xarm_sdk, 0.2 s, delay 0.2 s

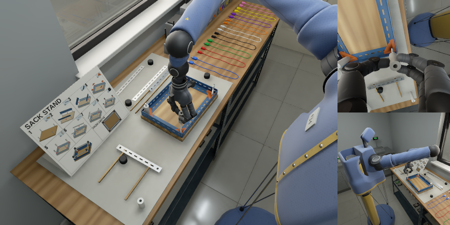R 565 -192 160, -7 4 -100, -86 51 8, 12, tips 0 -19 158, 15 16 160, -15 16 160. Base. Camera 369 443 987, 24 -59 -77, -94 -35 -2
arm.set_servo_cartesian([564.9, -191.7, 160.2, 175.2, -0.2, -120.9])
arm.set_gripper_position(67)
arm.move_thumb(0.0, -18.7, 157.8)
arm.move_index(15.2, 15.8, 160.0)
arm.move_middle(-15.2, 15.8, 159.9)
base.move(0.0, 0.0, 0.0)

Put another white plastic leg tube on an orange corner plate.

arm.set_servo_cartesian([563.0, -190.9, 155.8, 175.1, -0.1, -120.9])
arm.set_gripper_position(0)
arm.move_thumb(0.0, -10.7, 153.6)
arm.move_index(15.2, 6.9, 155.1)
arm.move_middle(-15.2, 8.0, 155.9)
base.move(0.1, 0.0, 0.0)
